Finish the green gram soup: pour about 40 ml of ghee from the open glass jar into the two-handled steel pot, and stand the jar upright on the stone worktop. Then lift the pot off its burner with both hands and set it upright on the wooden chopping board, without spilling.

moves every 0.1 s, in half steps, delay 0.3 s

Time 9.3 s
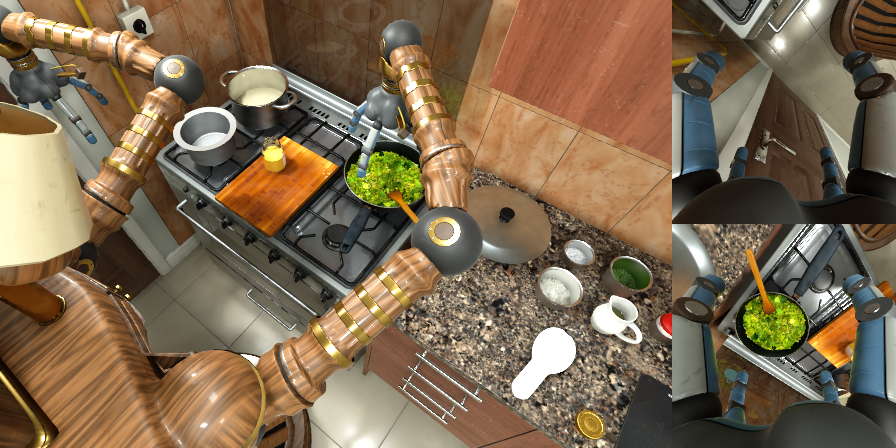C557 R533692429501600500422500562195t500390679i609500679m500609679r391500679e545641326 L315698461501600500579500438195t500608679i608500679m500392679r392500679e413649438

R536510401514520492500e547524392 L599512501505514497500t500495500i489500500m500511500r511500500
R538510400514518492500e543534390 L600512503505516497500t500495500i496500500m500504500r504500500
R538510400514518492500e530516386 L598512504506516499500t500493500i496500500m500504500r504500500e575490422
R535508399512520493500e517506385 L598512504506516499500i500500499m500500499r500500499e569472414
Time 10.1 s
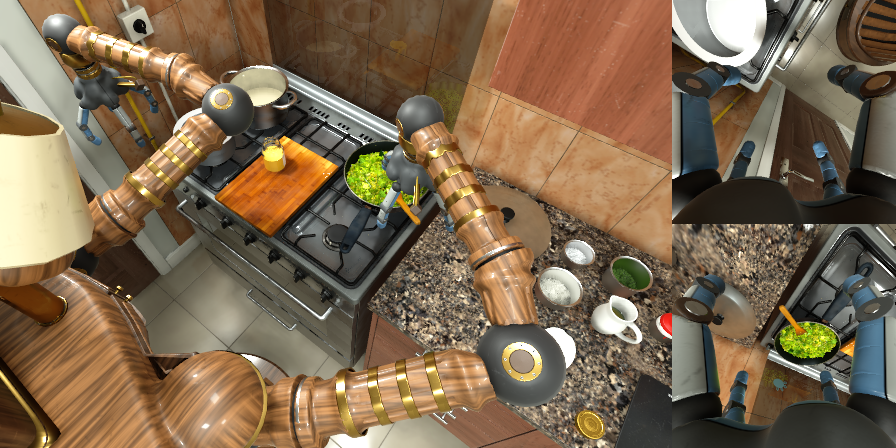C557 R550696391516597518440495580195t500390679i609500679m500609679r391500679e562642278 L354703463502600508564505424155t500588679i587500679m500413679r413500679e444650413

R534510402511520491500 L596514505505516497500e545520431
R534508402513518490500 L596512505507516496500
R533508400513518490500 L595512503507516496500i501500500m500499500r499500500
R532510401513520490500 L596514505505516497500
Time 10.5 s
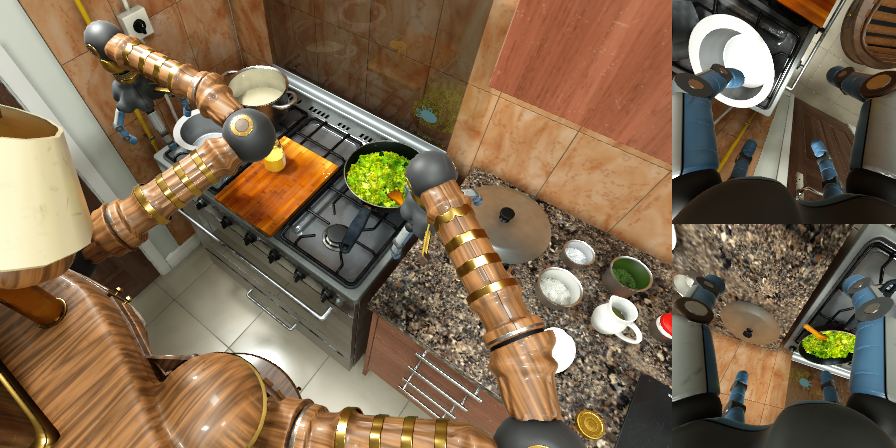C557 R559698369526593525452490587195t500390679i609500679m500609679r391500679e561644250 L377706465504599511555507417150t500586679i583500679m500417679r417500679e456654397

R533510403513520490500e459532396 L597514507505516497500
R534512405511520491500e452532398 L596514505507516496500
R534510405513520490500e447540401 L596514505508516498500e519516442
R534510402513520490500e441548402 L595514506508516498500
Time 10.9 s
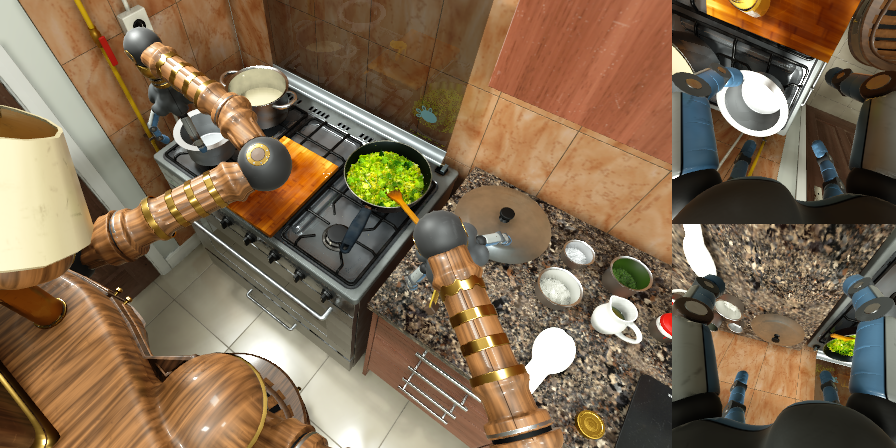C557 R568701347537588531465483592195t500390679i609500679m500609679r391500679e555651223 L399709466507599515545510411150t500585679i585500679m500415679r415500679e465659382

R533510403513520490500e435548408 L595512506507516496500
R531508409513518490500 L591512504505514497500
R530508414511518491500e441568428 L585514505505514497500
R524506432509514492500e464600456 L564518506505510497500
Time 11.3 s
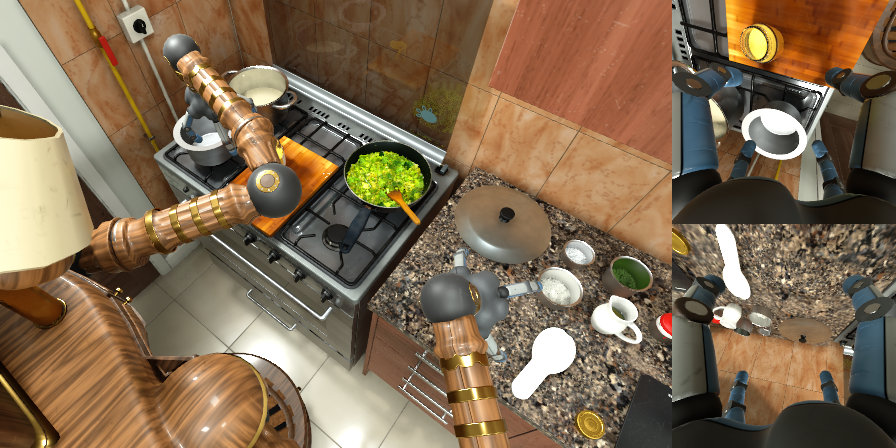C557 R577703326548581533478475594195t500390679i609500679m500609679r391500679e543660199 L422712468510598519533515407150t500585679i585500679m500415679r415500679e470663369

R517504450506510494500e491632485 L539522507503506498500
R514504461505510497500e502632508 L526526508503504498500
R513504464505510497500e499624514 L522528510502504499500
R509502464504508495500e494606518 L514526508
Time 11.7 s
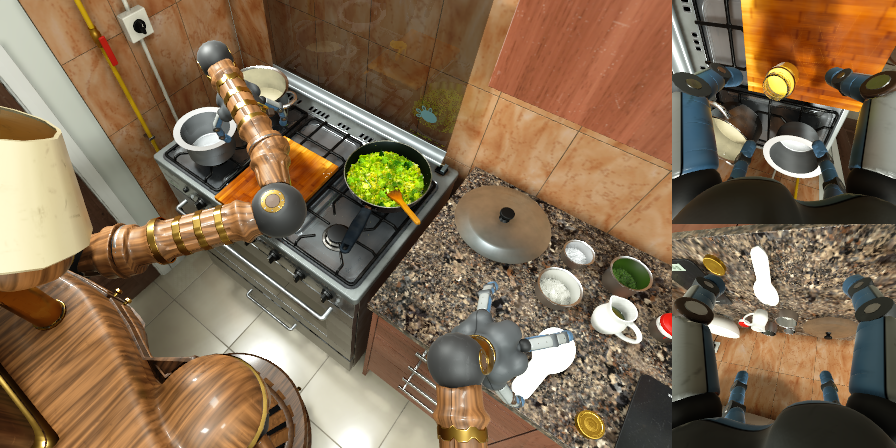C557 R585705307557575534488467594195t500390679i609500679m500609679r391500679e530677184 L441716469513597521525518405150t500585679i585500679m500415679r415500679e472667361

R506504468502508496500e495590519 L506528506501502497500
R503500482501506497500e500552512 L501516502
R500500496e503518505 L496506500
Re505504504
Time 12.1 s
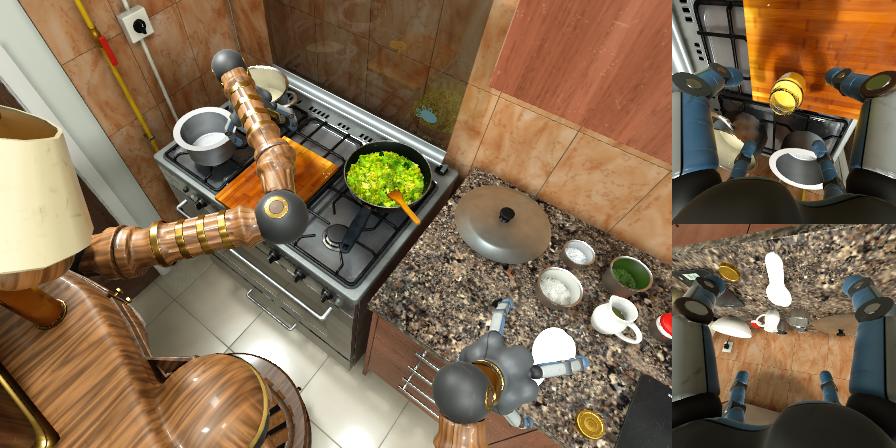C557 R589706298561572534492463593195t500390679i609500679m500609679r391500679e528705185 L447722471513597522522518404150t500585679i585500679m500415679r415500679e472671360

hold
L497500499
hold
R496496500
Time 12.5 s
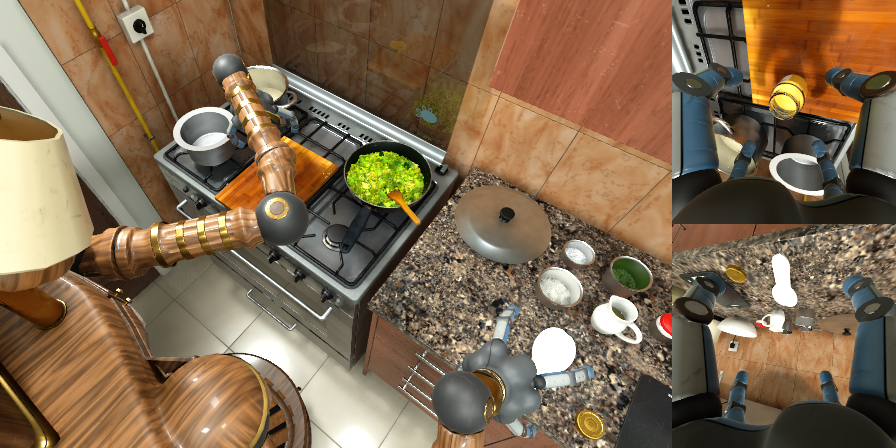C557 R590707296563571533494462592195t500390679i609500679m500609679r391500679e527711186 L447724472514597522522518404150t500585679i585500679m500415679r415500679e473672361

R496494500 L495498499
R496494500
hold
hold
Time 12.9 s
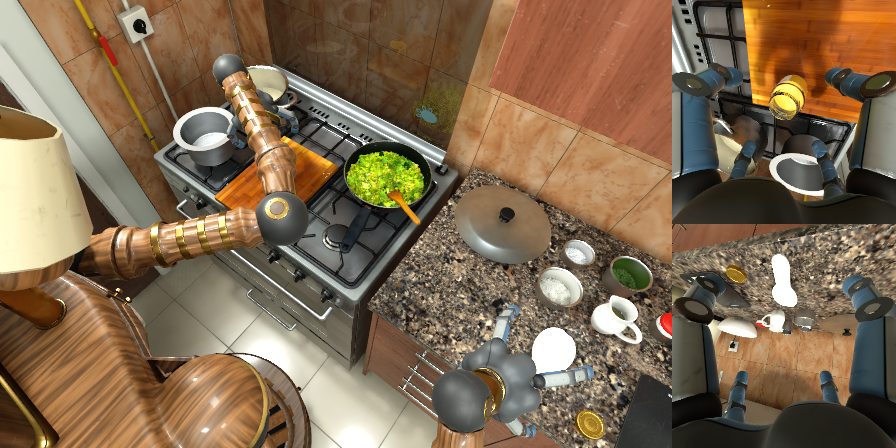C557 R590706296563571532495463593195t500390679i609500679m500609679r391500679e528711187 L447724472514597522522518404150t500585679i585500679m500415679r415500679e473672361

L499512503t500498500i498500500m500502500r502500500
L499526505t500492500i493500500m500507500r507500500
L498540508t500487500i487500500m500513500r513500500
R496498500 L501550509i487500500m500513500r513500500
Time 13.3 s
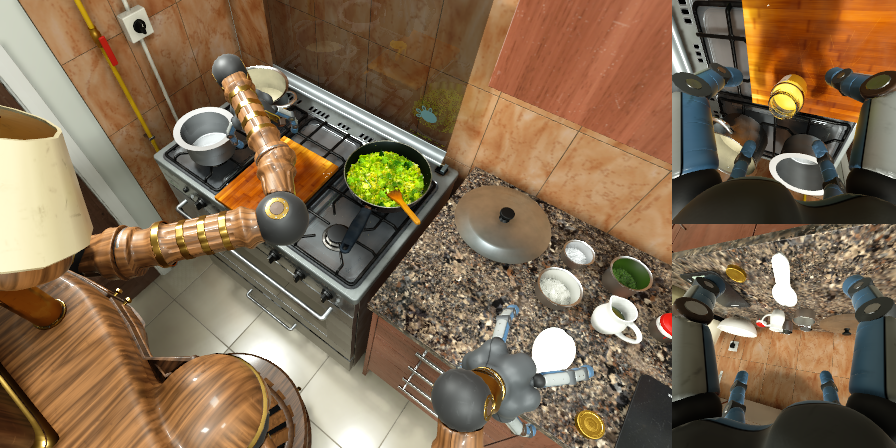C557 R590706296563571532495463593195t500390679i609500679m500609679r391500679e528711187 L447725472515596522522519404150t500585679i585500679m500415679r415500679e473672361

L501552509i488500500m500512500r512500500e501528502
L500550507t500497500i488500500m500512500r512500500e502526499
L500546504500500500500t500497500i488500500m500512500r512500500e501526502
L500544504t500492500i488500500m500512500r512500500e500526500
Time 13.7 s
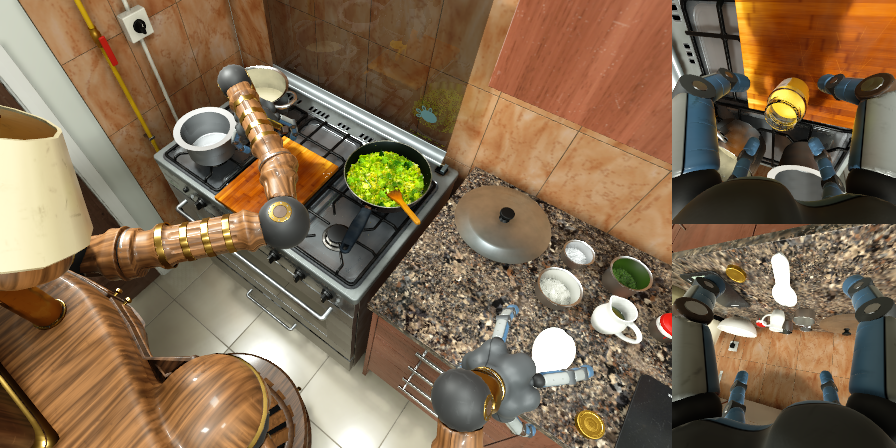C557 R590706296563571532494463593195t500390679i609500679m500609679r391500679e528711187 L448735474514597522522518404125t500573679i572500679m500428679r428500679e473678362

L500534504t500488500i488500500m500512500r512500500e500522500
L499524503t500488500i488500500m500512500r512500500e500516500
L498514501t500488500i488500500m500512500r512500500e501510495
Lt500488500i488500500m500512500r512500500
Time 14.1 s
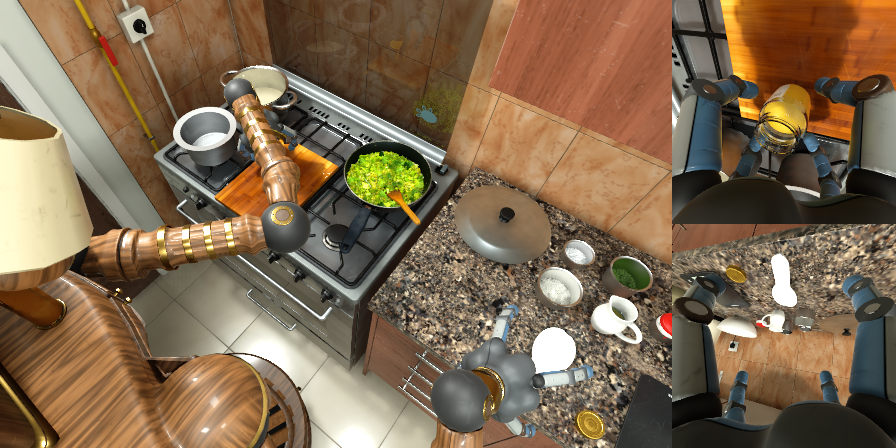C557 R590706296563571532495463593195t500390679i609500679m500609679r391500679e528711187 L448745475514597521522518404106t500567679i559500679m500441679r441500679e473683362

Lt500488500i488500500m500512500r512500500
Lt500488500i488500500m500512500r499500500
Lt500488500i501500500m500501500r498500499
L497500499t500495498i491500496m500509496r511500496
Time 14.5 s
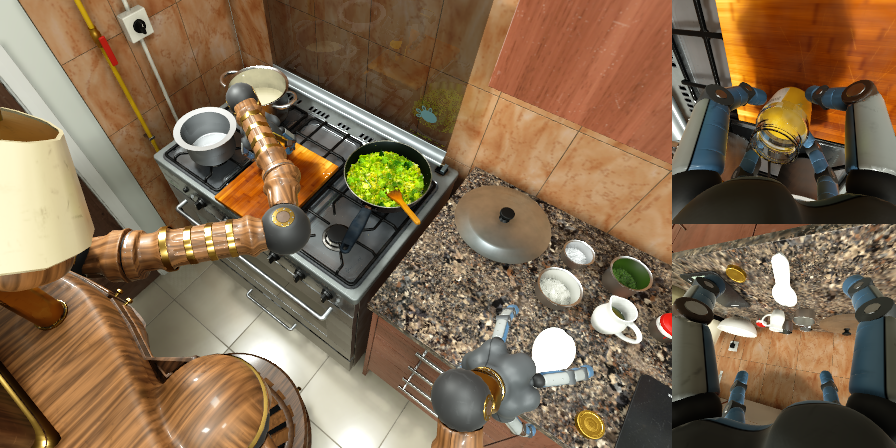C557 R590706296563571532495463593195t500390679i609500679m500609679r391500679e528711187 L449748475514597522522518404076t500551679i545500679m500455679r454500679e473685362

Lt500484493i473500488m501527488r530500489
L497498502t500474486i458500477m501544476r544500479
L495484503502500499500t500469485i454499474m500547473r546500476
L495464508503500498500t500470485
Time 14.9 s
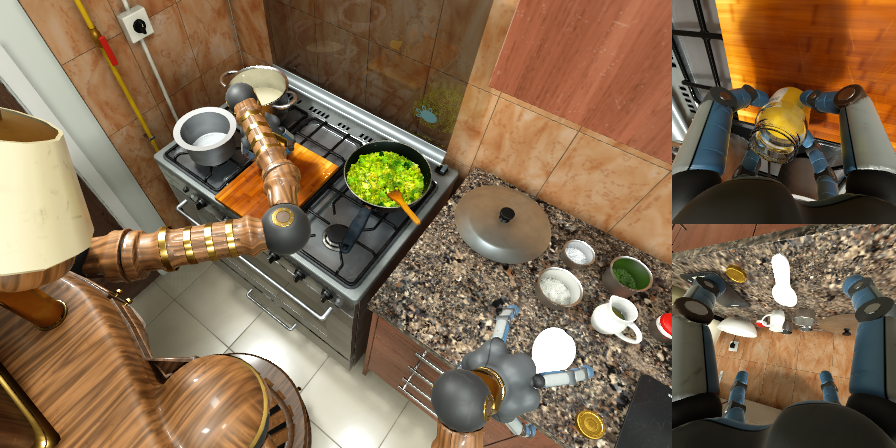C557 R590706296563571532495463593195t500390679i609500679m500609679r391500679e528711187 L449747475514597522522518404068t500545679i542500679m500457679r455500678e473685362

L493440511505500497500i456499475m501545474r545499476
L491420517507500496500r546498475e497460514
L487412529508500493500m502545474e495450519
L484412540509500492500e491450531
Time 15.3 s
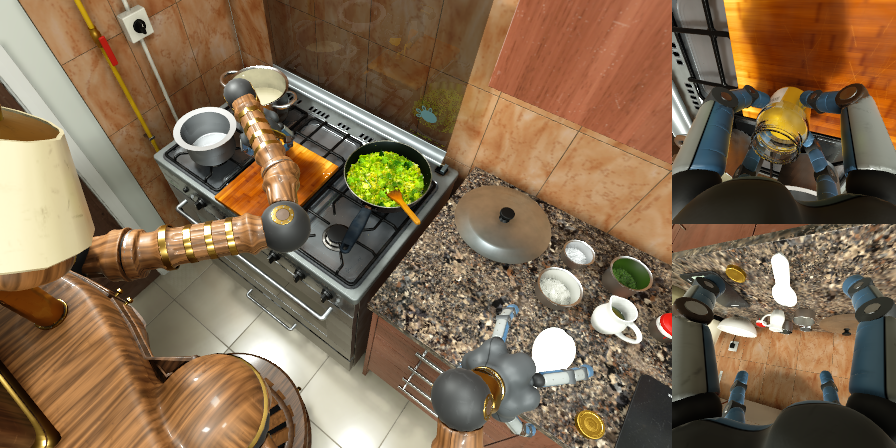C557 R590706296563571532495463593195t500390679i609500679m500609679r391500679e528711187 L448743477515596523522519404065t500544678i540500678m499460678r456501678e473684363

L479420555513500490500e489460539
L474432569516502488500e487470548
L470454581520504486500e483480557
L467472588521504485500e478488565
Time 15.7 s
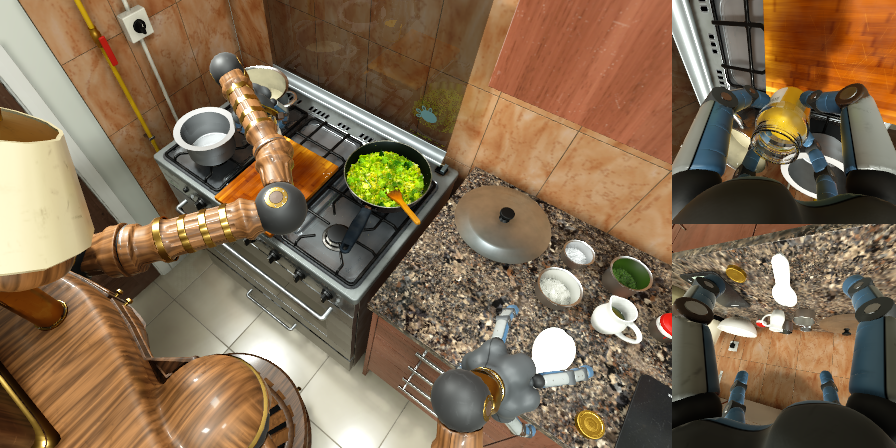C557 R590706296563571532494463593195t500390679i609500679m500609679r391500679e528711187 L446724484520594529523525406064t500544678i540500678m499459678r456501678e471673368

L467486592521504485500m503545473r546497475e476498568
L466496595523504484500e472504573
L466502595523504484500e469506572
L465506593522504482500e466512572
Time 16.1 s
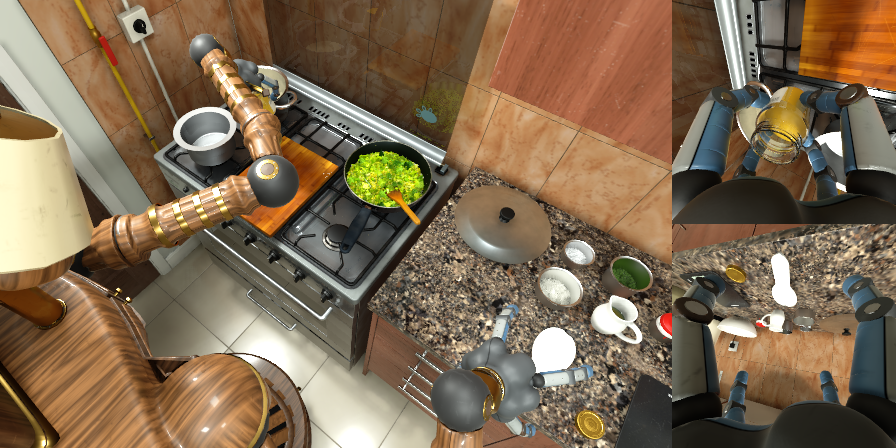C557 R590706296563571532494463593195t500390679i609500679m500609679r391500679e528711187 L440715504529586542523536410064t500544678i540500678m499459678r456501678e467668381

L467504592522504482500e463516571
L469504591523502484500e463520567
L480506582525502483500e468520555
L491510571525502483500e474522542
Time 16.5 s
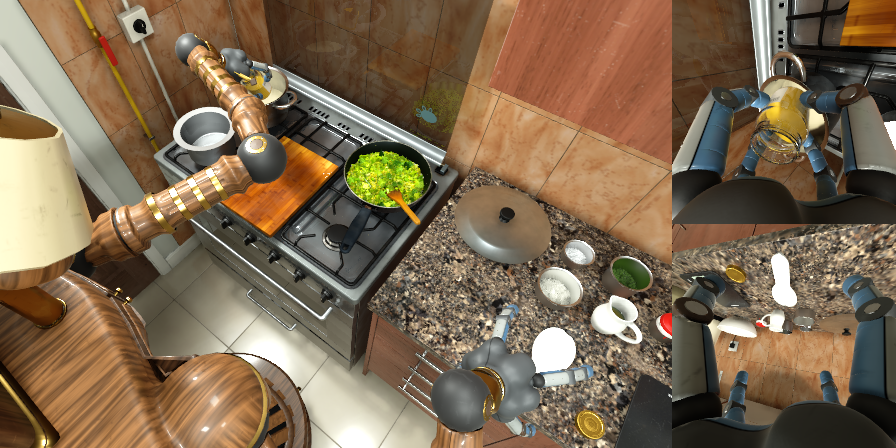C557 R590706296563571532494463593195t500390679i609500679m500609679r391500679e528711187 L433715525541574553525547415064t500544678i540500678m500459678r457500678e459669398

L503510555523500484500e483524526
L509510541520500483500
L512508532520500483500i456498475m503545473
L514510527518498484500
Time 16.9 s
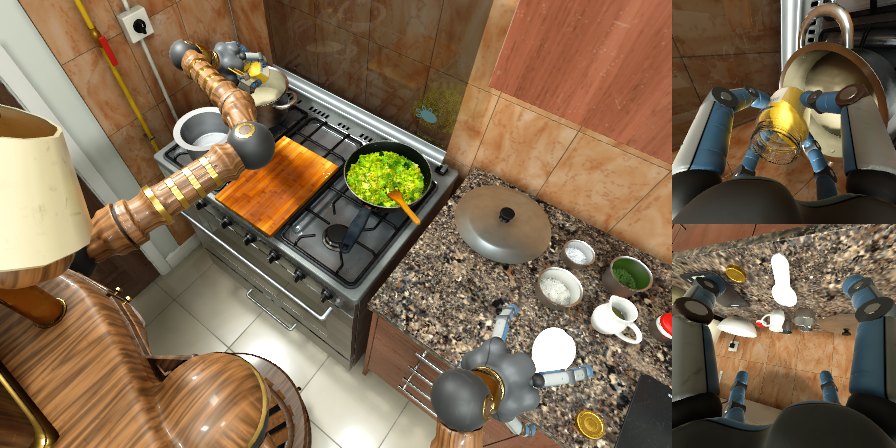C557 R589706296563571532494463593195t500390679i609500679m500609679r391500679e528711186 L430717544550559563530557423064t500544678i540500678m500459678r457500678e451672411

L512508521514498489500t500470485i456500474m500545474r547500474
L507506515511500491500
L501502506
L498500501
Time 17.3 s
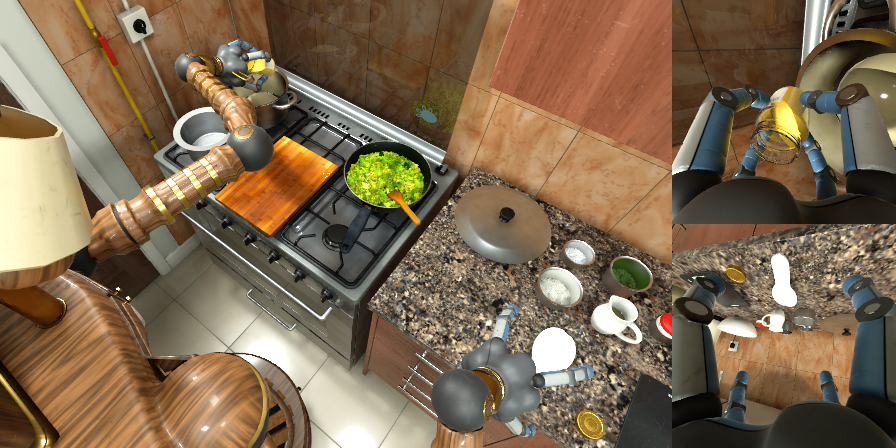C557 R590706296563571532494463593195t500390679i609500679m500609679r391500679e528711186 L434718551556544571537563432064t500544678i540500678m500459678r457500678e449677414

hold
hold
hold
hold
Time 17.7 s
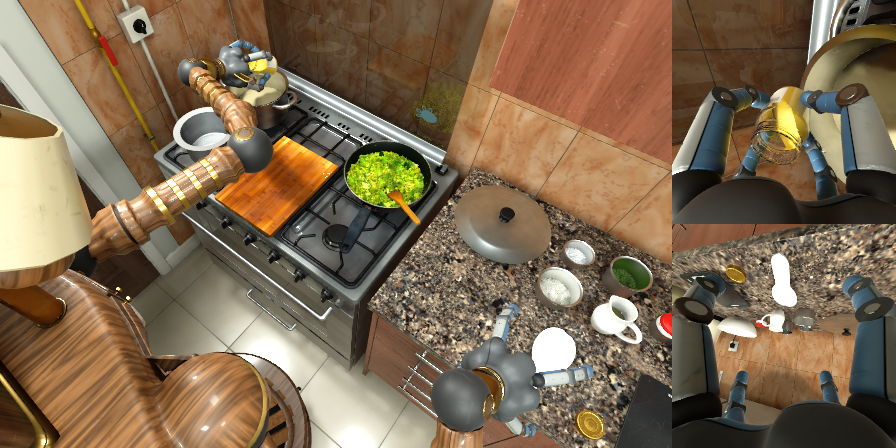C557 R590706296563571532494463593195t500390679i609500679m500609679r391500679e528711186 L435718553557540572538565434064t500544678i540500678m499460678r456501678e449680414

hold
hold
hold
hold
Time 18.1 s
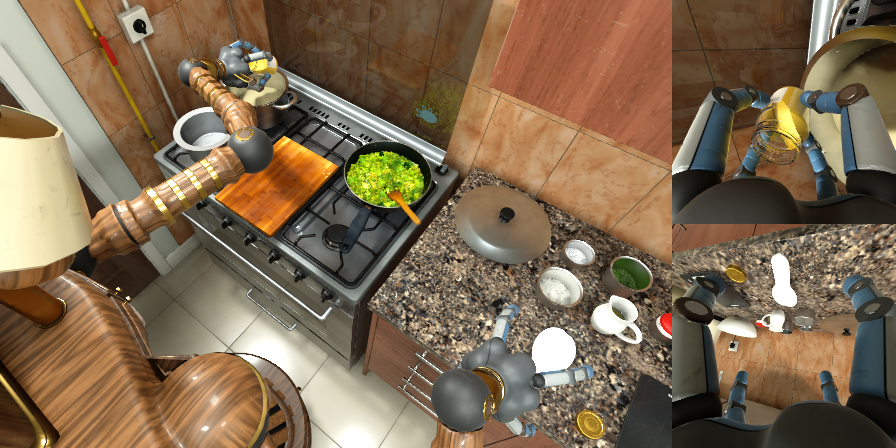C557 R590706296563571532495463593195t500390679i609500679m500609679r391500679e528711186 L435719553557540572538565434064t500544678i540500678m499460678r456501678e449680414

hold
hold
hold
hold
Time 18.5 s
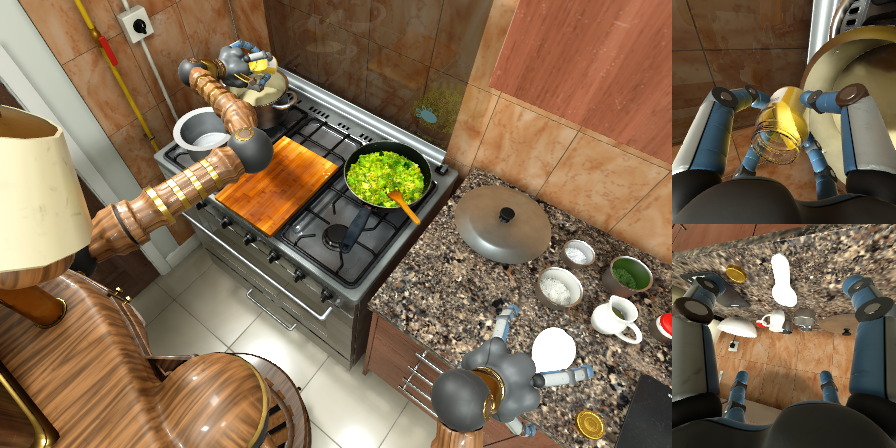C557 R590706296563571532495463593195t500390679i609500679m500609679r391500679e528711186 L435719553557540572538565434064t500544678i540500678m499460678r456501678e449680414

L496498498505500497500
L497496495509500492500e502508499
L497496495514500489500
L495496496516500488500
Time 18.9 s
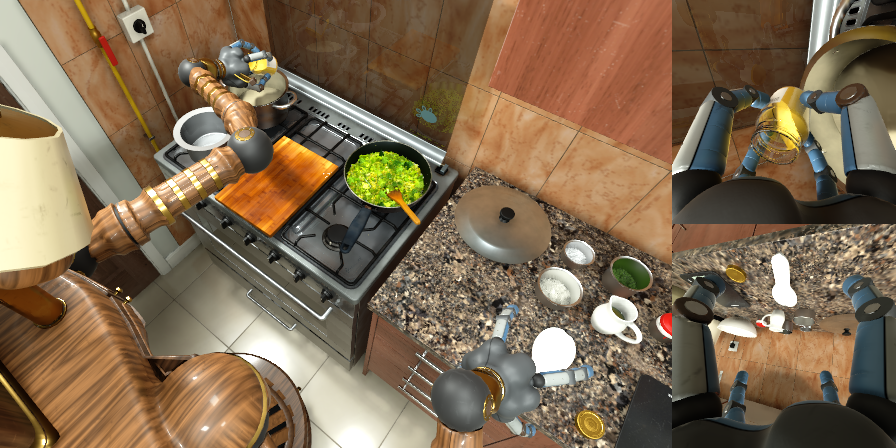C557 R590706296563571532495463593195t500390679i609500679m500609679r391500679e528711186 L435718553557539572539565434064t500544678i540500678m499460678r456501678e449680414

L495496496515500486500e500512500
L496494498513500487500
L496492498514500489500
L496492498514500489500
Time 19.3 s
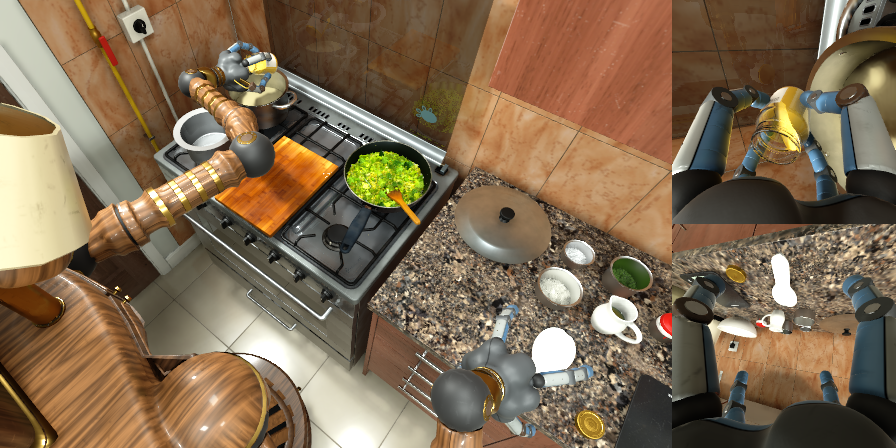C557 R590706296563571532494463593195t500390679i609500679m500609679r391500679e527711186 L435718552559527576544568441064t500544678i540500678m499460678r456501678e449682413

L496494498511500491500
L496494500509500492500
L496494500
hold
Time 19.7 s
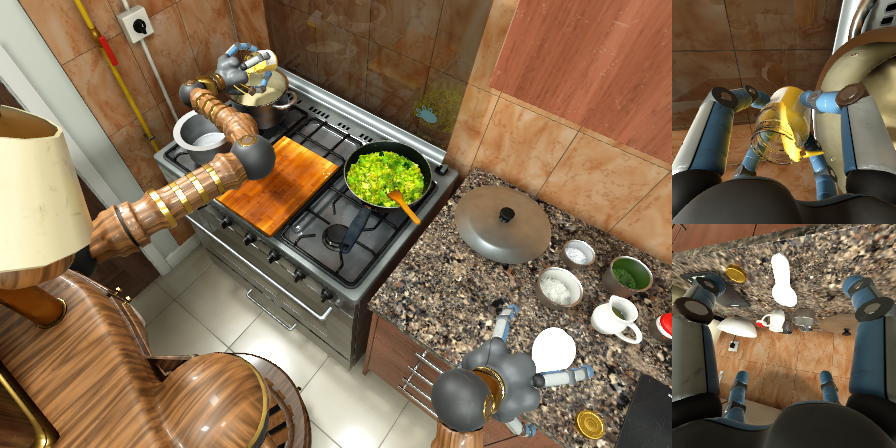C557 R590706296563571532495463593195t500390679i609500679m500609679r391500679e528711186 L435716552561514578549570449064t500544678i540500678m499460678r456501678e449685413

hold
hold
hold
Ri503500499r497500499
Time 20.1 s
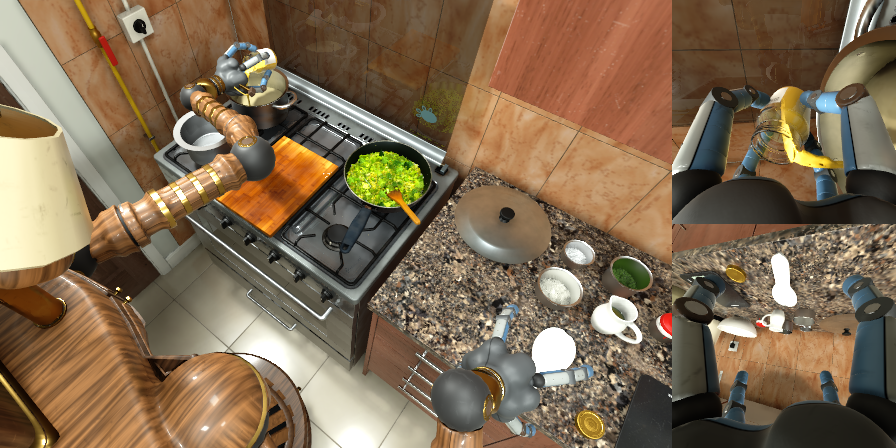C557 R590706296563571532494463593195t500390679i609500679m500609679r391500679e528711186 L435715552561510578551570451064t500544678i540500678m499460678r456501678e449686414

Ri513500494r487500494
Ri523500489r477500489
Ri526500486r474500486
Ri522500486r478500486
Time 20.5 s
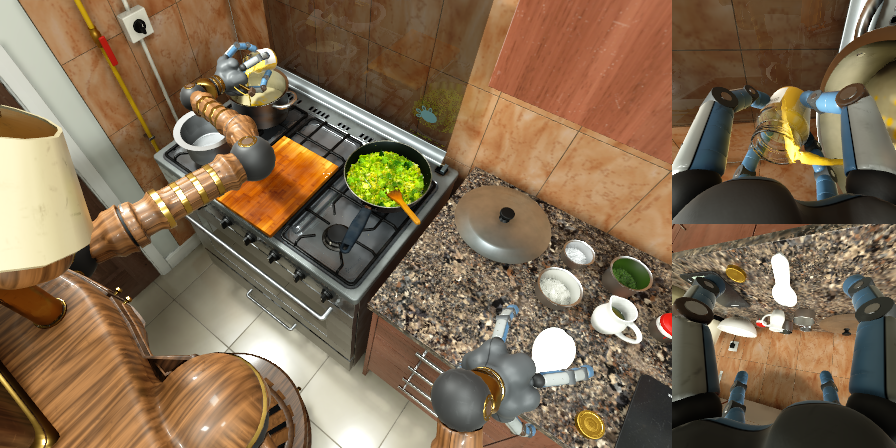C557 R590706296563571532495463593195t500390679i611500679m500609679r389500679e528711186 L435715552561510578551570451064t500544678i540500678m499460678r456501678e449686414

Ri515500488r485500488
Ri509500492r491500492
hold
hold
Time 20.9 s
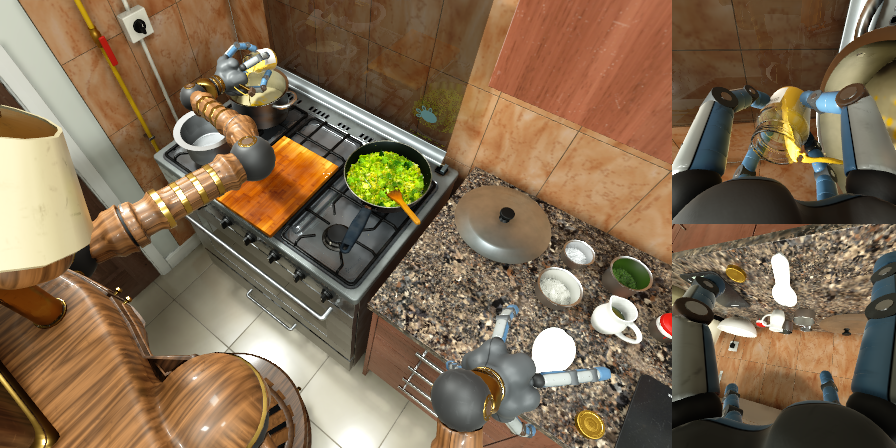C557 R590706296563571532494463593195t500390679i639500663m500609679r361500663e528711186 L435715552561510578551570451064t500544678i540500678m499460678r456501678e449686414

hold
Le498512501
Le503530493
Le502550492
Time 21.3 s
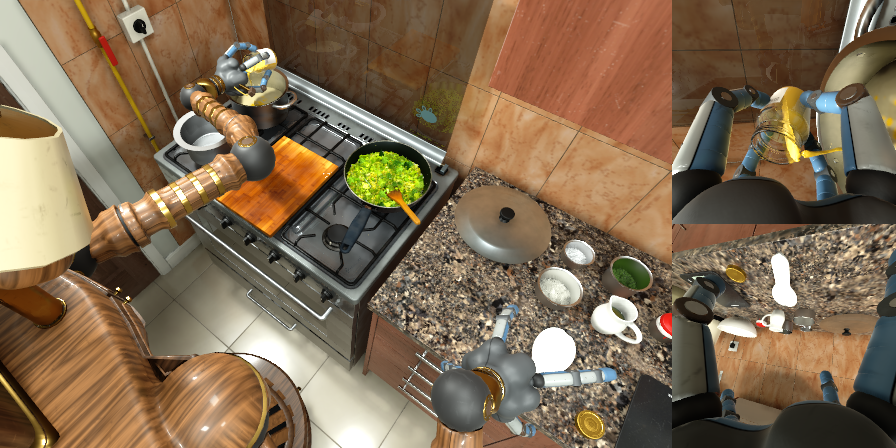C557 R590706296563571532494463593195t500390679i645500658m500609679r355500658e528711186 L435715552561510578551570451064t500544678i540500678m499460678r456501678e449686414

Le499556494
Le499550491
Le498550492
Le494550494
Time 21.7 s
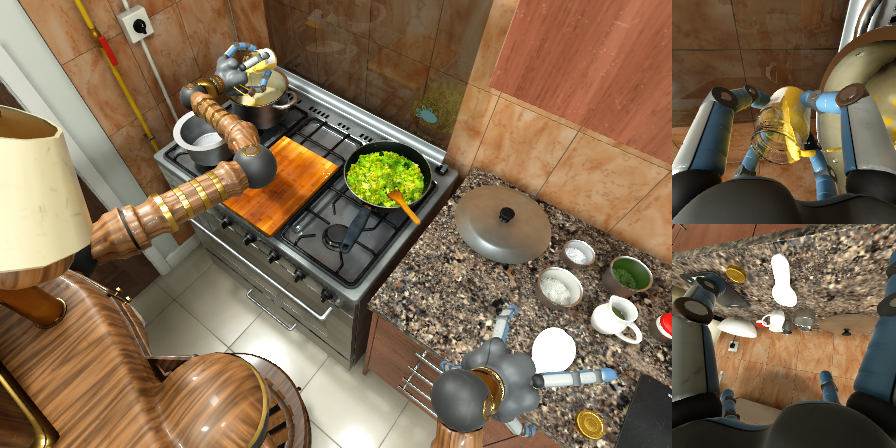C557 R590706296563571532495463593195t500390679i645500658m500609679r355500657e528711186 L435715552561511578551570450064t500544678i540500678m499460678r456501678e450692413

L499498498498500501500
L499500498493500504500
L497502499487500510500
L497504499482500516500
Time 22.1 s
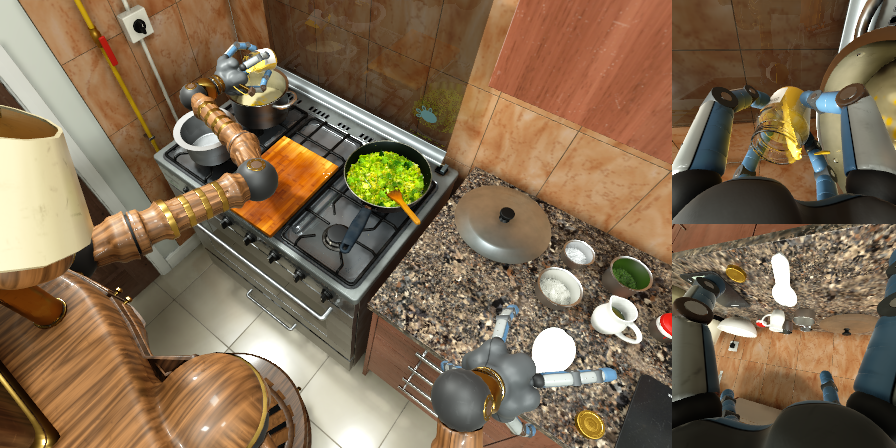C557 R590706296563571532495463593195t500390679i645500658m500609679r355500657e528711186 L435716552561511578551570450064t500544678i540500678m499460678r456501678e449703411

L497502499476500519500
L496496498473500521500
L492490495472500524500
L489486490471500525500
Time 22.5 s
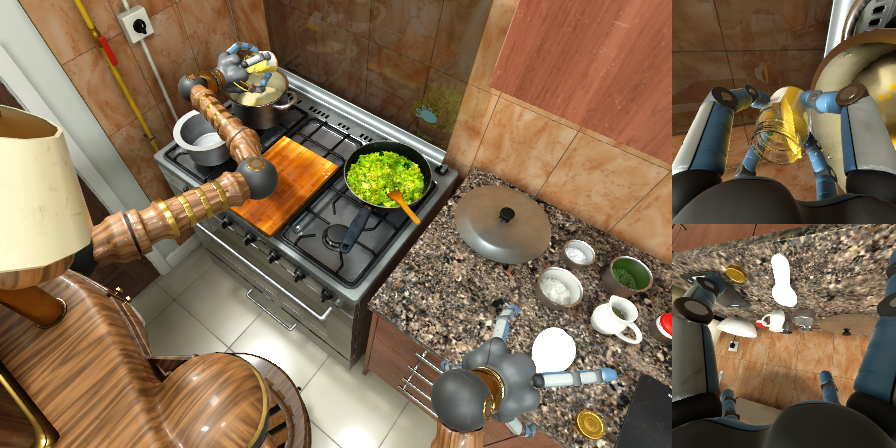C557 R590706296563571532495463593195t500390679i645500658m500609679r355500657e528711186 L435717552560526576544568442064t500544678i540500678m499460678r456501678e449702411

L491484489470500523500e491464517
L491484489471500522500e490464518
L501486474472502524500e496468509
L514486454474502523500e509476492
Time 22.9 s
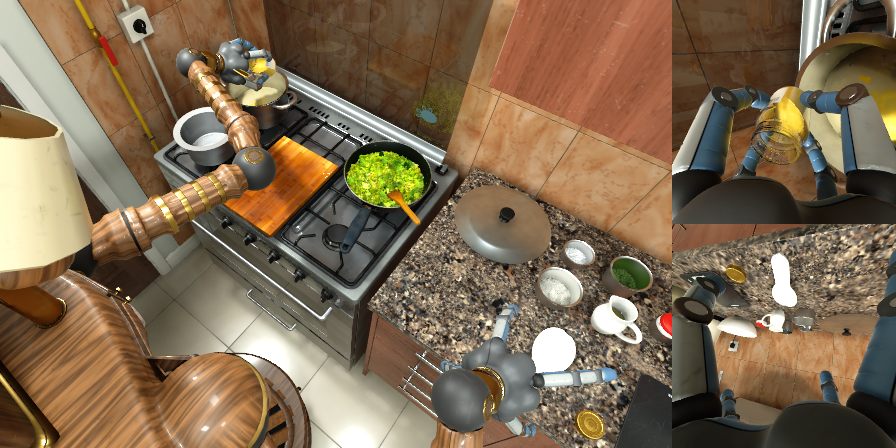C557 R590706296563571532494463593195t500390679i645500658m500609679r355500657e528711186 L434716550553552567533560427064t500544678i540500678m499460678r456501678e448695414

L532486434477504521500e523486472
L548490417482506516500e534490456
L553492410483506515500e538498447
L552494408485506514500e538502442
